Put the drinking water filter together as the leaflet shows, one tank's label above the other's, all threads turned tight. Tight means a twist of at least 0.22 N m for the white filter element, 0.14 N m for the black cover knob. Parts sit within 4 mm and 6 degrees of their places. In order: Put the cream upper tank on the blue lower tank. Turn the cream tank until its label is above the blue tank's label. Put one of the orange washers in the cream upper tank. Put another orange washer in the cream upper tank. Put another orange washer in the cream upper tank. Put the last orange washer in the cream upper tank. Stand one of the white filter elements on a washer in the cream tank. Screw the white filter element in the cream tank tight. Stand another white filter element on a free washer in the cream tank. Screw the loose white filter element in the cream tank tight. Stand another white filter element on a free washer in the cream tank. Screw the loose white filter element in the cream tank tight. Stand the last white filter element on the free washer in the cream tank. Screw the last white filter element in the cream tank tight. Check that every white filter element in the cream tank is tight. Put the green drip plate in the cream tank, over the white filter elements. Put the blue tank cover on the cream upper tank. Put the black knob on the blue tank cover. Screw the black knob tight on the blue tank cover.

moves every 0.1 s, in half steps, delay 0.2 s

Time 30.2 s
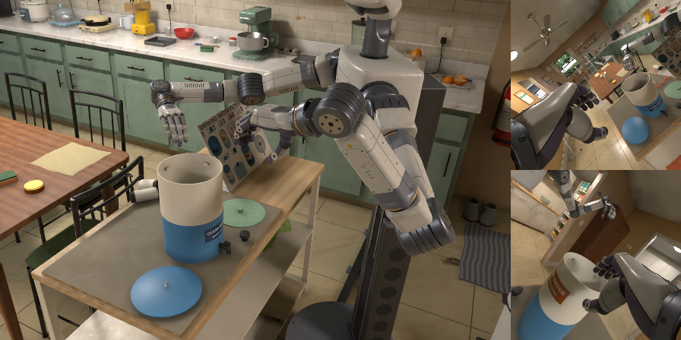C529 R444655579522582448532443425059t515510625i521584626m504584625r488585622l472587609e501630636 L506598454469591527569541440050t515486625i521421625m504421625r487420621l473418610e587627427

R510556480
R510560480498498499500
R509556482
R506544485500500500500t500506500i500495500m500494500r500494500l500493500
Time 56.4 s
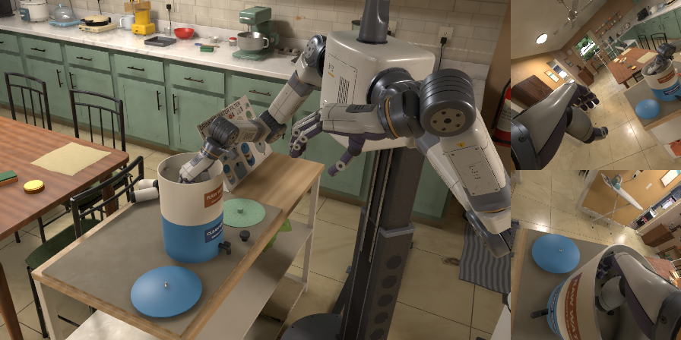C529 R460678536500600500412500452041t515519625i524575625m506575625r491540566l479539559e516657618 L529583416463591518582541460050t515486625i521421625m504421625r487420621l473418610e614612411

R499400502t500497500i500503500m500503500
R498424504
R494450508500502500500t500497500
R482472527501506498500
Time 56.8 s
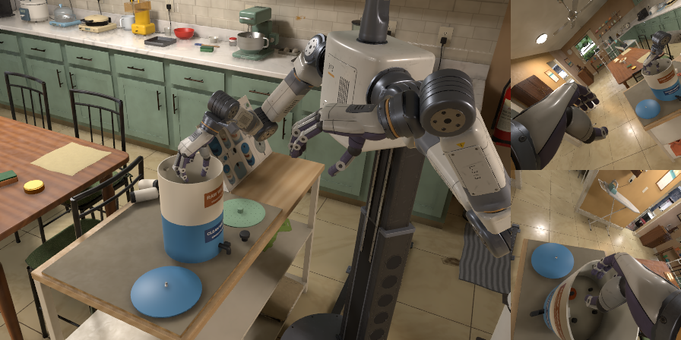C529 R460660536500600500412500452044t515517625i524577625m506577625r491540566l479539559e510654614 L529583416463591518582541460050t515486625i521421625m504421625r487420621l473418610e614612411

R468480549502510501500
R458478577504516502500e489478546
R457472595504520502500
R464472612504524502500
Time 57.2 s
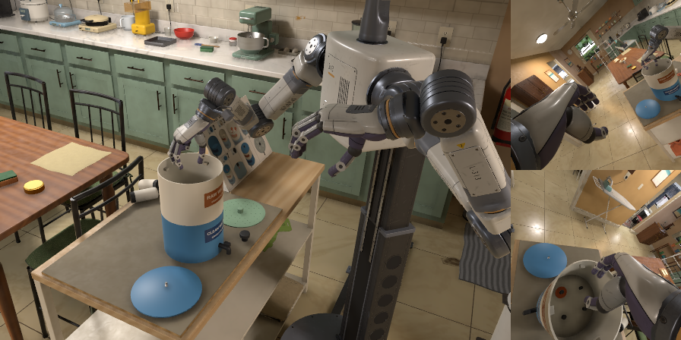C529 R455654543500600501410500457047t515515625i524578625m506578625r491540566l479539559e506651615 L529583415463591518582541460050t515486625i521421625m504421625r487420621l473418610e614612411

R479486618504524500500
R496508620506524501500
R508530619506524501500
R516554612504520500500
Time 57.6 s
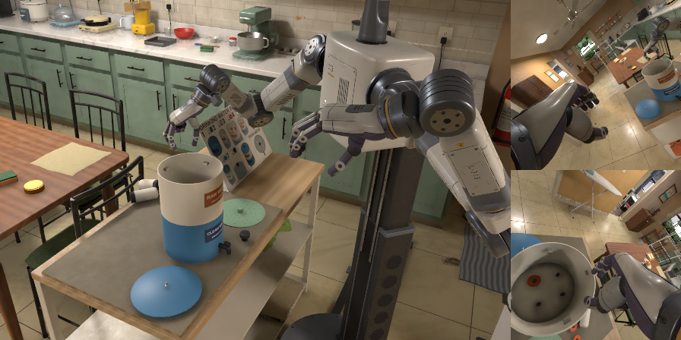C529 R449650566499600504404500472048t515515625i524578625m506578625r491540566l479539559e507647628 L529583416463591518582541460050t515486625i521421625m504421625r487420621l473418610e614612411

R521572603504516500500
R525586594504512502500
R526594588504510502500
R527600582502508501500
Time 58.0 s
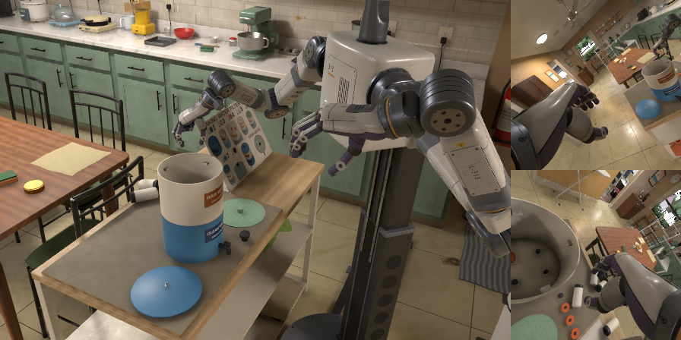C529 R452661588500600507401501485048t515515625i524578625m506578625r491540566l479539559e523646646 L529583416463591518582541460050t515486625i521421625m504421625r487420621l473418610e614612411

R526606576502508501500
R527610570502506501500
R526612568503506499500
R525612565
